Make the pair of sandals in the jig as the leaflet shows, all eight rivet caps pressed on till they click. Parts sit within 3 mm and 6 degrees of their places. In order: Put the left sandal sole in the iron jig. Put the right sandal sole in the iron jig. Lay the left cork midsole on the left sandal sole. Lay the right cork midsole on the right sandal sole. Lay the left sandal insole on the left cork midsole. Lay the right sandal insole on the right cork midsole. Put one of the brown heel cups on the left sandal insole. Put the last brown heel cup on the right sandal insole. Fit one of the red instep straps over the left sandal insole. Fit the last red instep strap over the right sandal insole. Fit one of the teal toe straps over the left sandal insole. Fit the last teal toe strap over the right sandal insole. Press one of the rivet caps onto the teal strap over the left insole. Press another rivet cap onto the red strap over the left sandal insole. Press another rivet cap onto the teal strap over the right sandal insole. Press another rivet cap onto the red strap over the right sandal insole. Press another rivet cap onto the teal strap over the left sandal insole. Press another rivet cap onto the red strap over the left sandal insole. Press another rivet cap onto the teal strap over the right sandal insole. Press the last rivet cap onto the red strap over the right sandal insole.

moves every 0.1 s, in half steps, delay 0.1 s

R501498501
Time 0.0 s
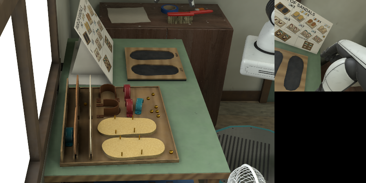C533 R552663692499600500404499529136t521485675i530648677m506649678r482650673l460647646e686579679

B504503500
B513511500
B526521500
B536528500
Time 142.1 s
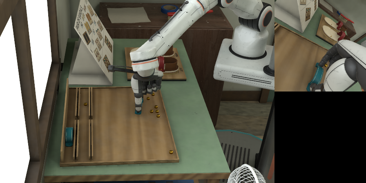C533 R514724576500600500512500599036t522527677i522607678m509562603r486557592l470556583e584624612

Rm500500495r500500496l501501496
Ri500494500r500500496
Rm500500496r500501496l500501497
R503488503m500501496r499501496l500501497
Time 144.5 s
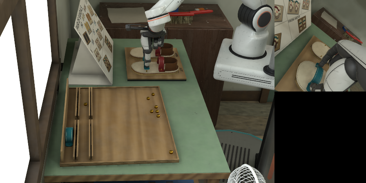C533 R522715648500600500493500600036t522527676i522606678m509563592r486559582l469559574e602587650

hold
R501500501
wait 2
R501500501
R501504501
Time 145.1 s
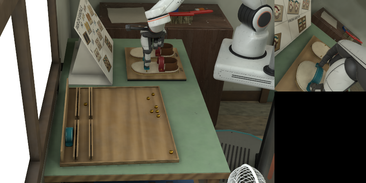C533 R522715648500600500493500600036t522527676i522606678m509563592r486559582l469559574e602588650

R501504501501498501500
R501504501
R503502500
R503504500
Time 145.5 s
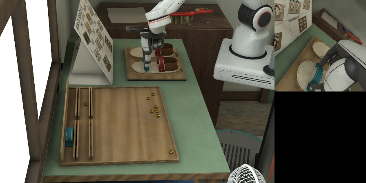C533 R521717648500600501492499600036t522527676i522606678m509563592r486559582l469559574e601588649

R501506501
R501508501
hold
hold
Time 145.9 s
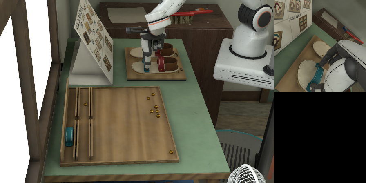C533 R521718648500600501492499600036t522527676i522606678m509563592r486559582l469559574e601588649

R503500503
hold
R501498501
hold
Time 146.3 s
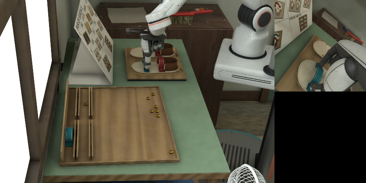C533 R522718648500600501492499600036t522527676i522606678m509563592r486559582l469559574e601588649

hold
R501496501
hold
hold
hold
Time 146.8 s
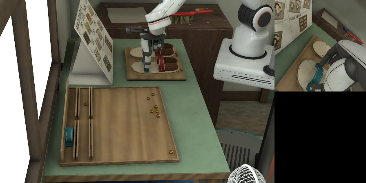C533 R521718648500600501492499600036t522527676i522606678m509563592r486559582l469559574e601588649

Rt500503500i500497500
Rt499500500i500499500
Rt500499500i500501500
Rt500499500i500502500
Rt500498500i500502500
Rt500497500i500503500m500499503r500499502l500499502
Rt500497500m500499508r500499503
